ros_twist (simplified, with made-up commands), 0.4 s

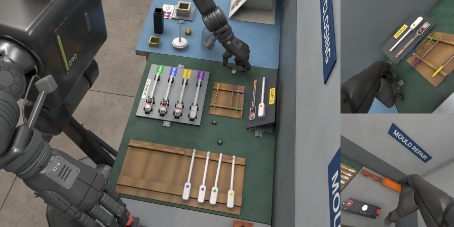R 311 -382 494, 0 0 -100, 100 0 0, 96, tips 15 -12 123, 21 106 124, 4 106 125, -13 107 122, -28 104 102. L 391 457 8, 0 0 -100, -100 5 0, 12, tips 18 -28 107, 18 -66 108, 6 -44 74, -10 -40 66, -21 -39 59. Base. Camera 532 -590 1102, -22 56 -80, 93 36 0

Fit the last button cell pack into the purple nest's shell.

right_twist: {linear: {x: 0.000, y: 0.000, z: 0.000}, angular: {x: 0.00, y: 0.00, z: 0.00}}
right_gripper: {position: 0.096}
right_thumb: {thumb_x: 0.000, thumb_y: 0.000, thumb_z: 0.000}
right_index: {index_x: 0.000, index_y: 0.000, index_z: 0.000}
right_middle: {middle_x: 0.000, middle_y: 0.000, middle_z: 0.000}
right_ring: {ring_x: 0.000, ring_y: 0.000, ring_z: 0.000}
right_little: {little_x: 0.000, little_y: 0.000, little_z: 0.000}
left_twist: {linear: {x: -0.001, y: -0.001, z: -0.026}, angular: {x: 0.00, y: 0.00, z: -0.04}}
left_gripper: {position: 0.011}
left_thumb: {thumb_x: 0.000, thumb_y: 0.000, thumb_z: 0.000}
left_index: {index_x: 0.000, index_y: 0.000, index_z: 0.000}
left_middle: {middle_x: 0.000, middle_y: 0.000, middle_z: 0.000}
left_ring: {ring_x: 0.000, ring_y: 0.000, ring_z: 0.000}
left_little: {little_x: 0.000, little_y: 0.000, little_z: 0.000}
cmd_vel: {linear: {x: 0.000, y: 0.000}, angular: {z: 0.000}}
